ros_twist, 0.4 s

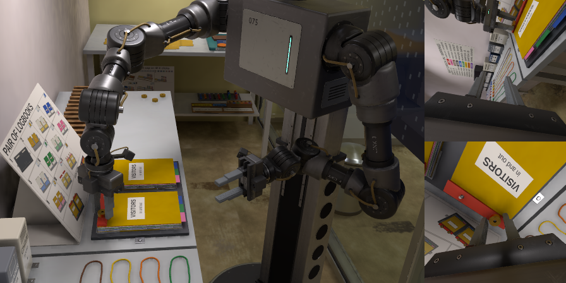R 608 -58 904, 0 -1 -100, -33 94 -1, 33. L 366 113 969, 99 -6 -10, -10 1 -100, 40. Base. Camera 1024 861 1616, -57 -68 -46, -78 62 5

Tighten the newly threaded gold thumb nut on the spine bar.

right_twist: {linear: {x: 0.000, y: -0.001, z: 0.000}, angular: {x: 0.00, y: 0.02, z: 2.06}}
right_gripper: {position: 0.033}
left_twist: {linear: {x: 0.000, y: 0.000, z: 0.000}, angular: {x: 0.00, y: 0.00, z: 0.00}}
left_gripper: {position: 0.040}
cmd_vel: {linear: {x: 0.000, y: 0.000}, angular: {z: 0.000}}
